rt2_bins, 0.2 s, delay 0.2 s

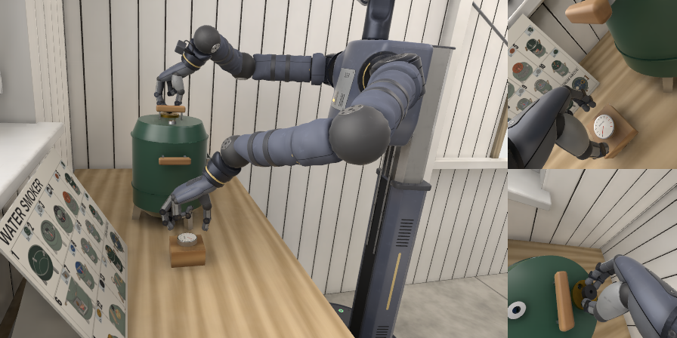R 611 -49 1078, 1 0 -100, 89 -46 0, 22, tips 14 28 124, 24 65 125, 5 66 125, -10 43 56, -22 42 51. L 527 236 843, 0 -1 -100, -100 7 0, 66, tips 15 -6 125, 23 -87 125, 6 -87 125, -10 -40 66, -22 -40 59. Base. Camera 474 1062 1251, -11 -95 -30, -99 9 8

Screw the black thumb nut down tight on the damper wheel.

0 128 128 128 128 127 207 183 128 127 128 128 129 128 128 128 128 128 127 130 128 128 129 128 128 128 128 128 128 81 128 128 128 128 128 128 128 128 128 128 128 128 128 128 128 128 128 128
